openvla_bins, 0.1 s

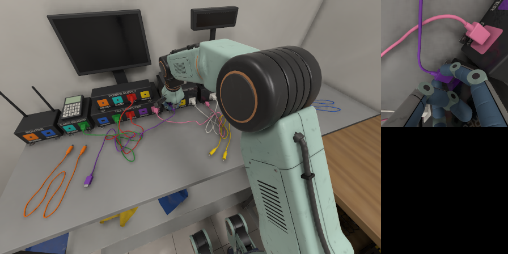R -85 -99 711, -11 40 91, -34 -87 34, 23, tips 0 27 96, 15 -8 143, -13 -8 142. Base. Head -21 47. Camera 491, 0 -68 -73

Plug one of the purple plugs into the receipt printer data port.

128 127 127 128 128 128 14 128 129 134 128 128 128 128 128 128 128 128 128 128 128
